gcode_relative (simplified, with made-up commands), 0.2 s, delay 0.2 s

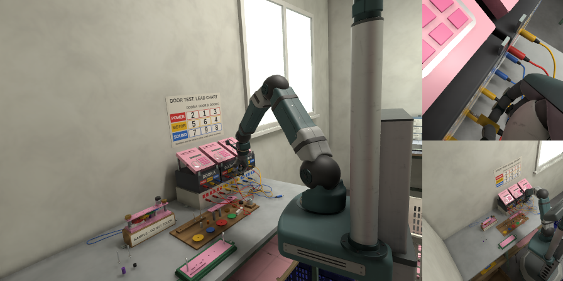R 529 -278 107, 32 47 -82, -13 -84 -53, 0, tips 20 36 106, 20 56 108, 7 46 62. Camera -76 733 527, 58 -79 -18, -81 -57 -10

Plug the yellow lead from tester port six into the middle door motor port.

G91 G1 X1.2 Y-0.2 Z-0.1 A0.0 B0.0 C0.0 S0.0
